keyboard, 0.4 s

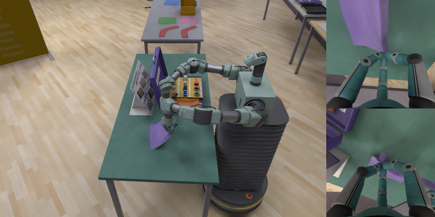R -20 1214 1359, -1 100 1, 6 1 -100, 0, tips 0 -1 146, 12 7 140, -1 8 146. L -6 1213 1149, -1 100 0, 84 0 55, 10, tips 0 22 142, 4 8 145, -5 7 146. Base. Camera 1354, -2 66 75, 100 4 0

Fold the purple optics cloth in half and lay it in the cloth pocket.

R> d8 r33 s2 q8 z30 L> d31 r33 w6 q8 z28
